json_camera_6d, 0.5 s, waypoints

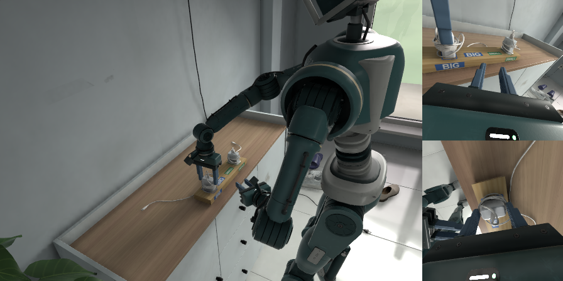R -11 153 1194, 8 86 50, -85 -20 49, 59. L 125 173 1202, -41 -28 87, 90 -29 33, 30. Base. Camera 809, -8 -86 -50
{"right": {"position": [-0.011, 0.153, 1.194], "rotation": [-0.520, 0.469, -0.714, -0.850, -0.202, 0.487], "gripper": 0.059}, "left": {"position": [0.125, 0.173, 1.202], "rotation": [-0.165, -0.915, -0.369, 0.897, -0.295, 0.330], "gripper": 0.030}, "base": [0.000, 0.000, 0.000]}

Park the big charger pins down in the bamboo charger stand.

{"right": {"position": [-0.019, 0.071, 1.147], "rotation": [-0.520, 0.469, -0.714, -0.850, -0.203, 0.486], "gripper": 0.072}, "left": {"position": [0.125, 0.172, 1.202], "rotation": [-0.165, -0.915, -0.369, 0.897, -0.295, 0.330], "gripper": 0.030}, "base": [0.000, 0.000, 0.000]}
